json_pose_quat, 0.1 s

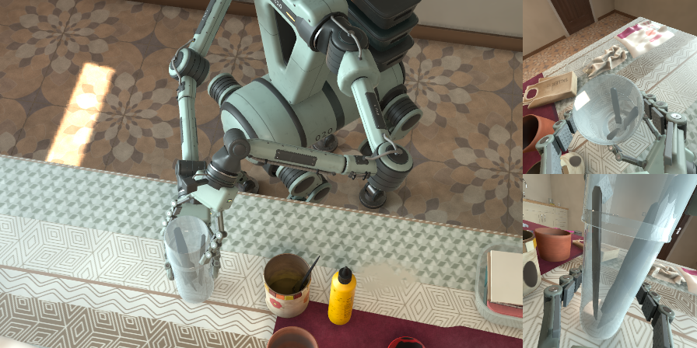R 656 434 92, 52 84 -18, 85 -53 0, 83. L 659 430 212, 70 22 -68, 30 -95 0, 95. Camera 978 1237 1781, -29 -46 -84, -83 56 -2
{"right": {"position": [0.656, 0.434, 0.092], "rotation": [0.313, -0.670, -0.374, -0.560], "gripper": 0.083}, "left": {"position": [0.659, 0.430, 0.212], "rotation": [0.060, -0.906, -0.140, -0.395], "gripper": 0.095}}

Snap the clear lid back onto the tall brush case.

{"right": {"rotation": [0.315, -0.670, -0.371, -0.560], "gripper": 0.116}, "left": {"position": [0.658, 0.430, 0.212], "rotation": [0.060, -0.909, -0.141, -0.389], "gripper": 0.085}}
